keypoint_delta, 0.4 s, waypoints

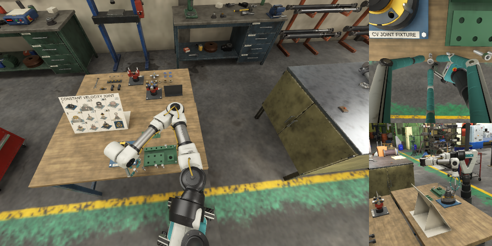R -327 915 254, 0 100 0, 92 0 -40, 31, tips 0 -22 200, 19 11 199, -19 11 199. Base. Head -76 56. Camera 989, 0 83 56, 100 0 0

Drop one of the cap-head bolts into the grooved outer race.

R501514500493499503501501499t500500500i501500500m500500500 B499500500
